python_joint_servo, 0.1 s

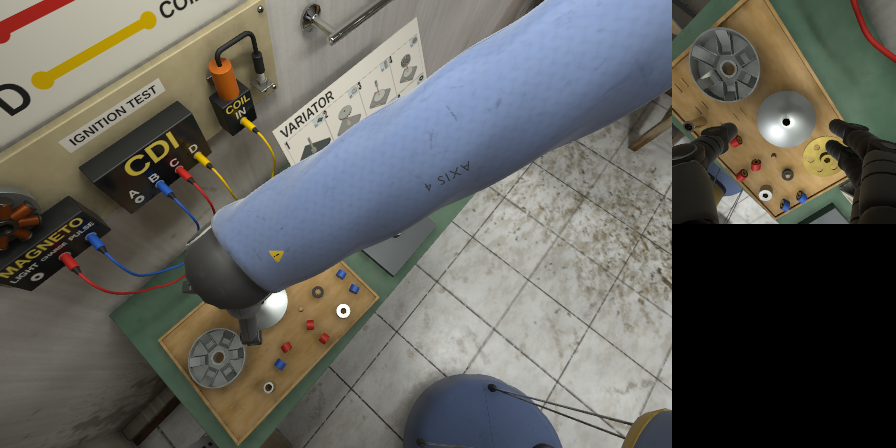R joints 119 -1 -131 86 -49 30 -137, 821 130 92, 2 2 -100, 71 -70 0, 120, tips 0 -74 177, 15 69 178, -15 69 178. Torso joints 579. Base. Camera 643 141 750, 22 -32 -92, -77 -64 4
arm.servo_j([2.074, -0.020, -2.286, 1.502, -0.849, 0.520, -2.386])
arm.gripper.move(0.120)
arm.move_thumb(0.000, -0.074, 0.177)
arm.move_index(0.015, 0.069, 0.178)
arm.move_middle(-0.015, 0.069, 0.178)
torso.move(0.579)
base.move(0.000, 0.000, 0.000)

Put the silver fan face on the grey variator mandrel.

arm.servo_j([2.064, -0.042, -2.300, 1.473, -0.862, 0.547, -2.406])
arm.gripper.move(0.111)
arm.move_thumb(0.000, -0.064, 0.178)
arm.move_index(0.015, 0.063, 0.179)
arm.move_middle(-0.015, 0.063, 0.179)
base.move(0.000, 0.000, 0.001)
